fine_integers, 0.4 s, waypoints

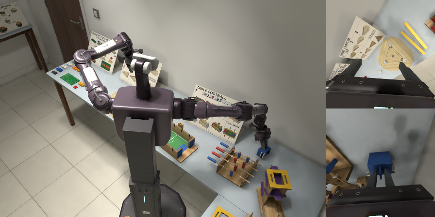R 256 -742 79, -29 -31 -91, 72 -69 0, 20. L 629 198 431, 42 -2 -91, -90 -5 -42, 110. Base. Camera -909 -235 1446, 73 10 -68, 12 -99 -2
25564,-74230,7887,26756,11434,-5936,1974,62878,19768,43120,-20302,19471,-4696,11000,0,0,0

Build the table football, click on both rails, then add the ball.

25610,-74218,7890,26832,11411,-5858,0,62807,19771,43133,-20302,19472,-4698,11000,-1,5,0
